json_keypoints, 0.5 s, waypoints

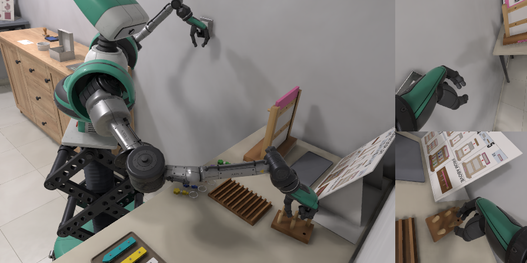R 617 -488 83, 1 2 -100, 100 -8 1, 22, tips 15 28 124, 24 66 126, 6 66 125, -10 41 66, -21 39 60. L 445 424 331, 6 -2 -100, -100 5 -6, 21, tips 15 -29 124, 24 -65 125, 7 -65 125, -10 -40 66, -22 -39 59. Base. Camera 192 -1067 738, 16 84 -52, 99 -14 6
{"right": {"points": [615.6, -489.7, 203.3, 595.6, -485.9, 83.1, 637.8, -489.3, 83.4], "thumb": [14.9, 28.2, 124.2], "index": [24.1, 65.5, 125.5], "middle": [6.0, 65.6, 125.2], "ring": [-10.2, 40.5, 65.9], "little": [-21.2, 38.8, 59.7]}, "left": {"points": [437.6, 426.4, 450.7, 424.7, 424.6, 329.6, 465.7, 422.5, 332.3], "thumb": [15.1, -28.9, 124.2], "index": [23.7, -65.0, 125.3], "middle": [6.7, -65.0, 125.1], "ring": [-10.1, -40.4, 66.2], "little": [-21.6, -39.5, 59.2]}, "base": [0.0, 0.0, 0.000]}

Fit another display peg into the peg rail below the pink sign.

{"right": {"points": [617.6, -485.6, 169.6, 595.7, -484.1, 49.7, 637.8, -488.0, 49.5], "thumb": [15.0, 28.3, 124.2], "index": [23.9, 65.3, 124.8], "middle": [5.9, 66.1, 125.2], "ring": [-10.2, 40.6, 65.8], "little": [-20.9, 38.7, 59.8]}, "left": {"points": [437.5, 426.5, 450.7, 424.8, 424.7, 329.6, 465.4, 422.7, 332.2], "thumb": [15.3, -29.0, 124.3], "index": [23.3, -64.6, 125.3], "middle": [6.7, -64.5, 125.0], "ring": [-10.1, -40.5, 65.7], "little": [-21.5, -39.5, 59.0]}}
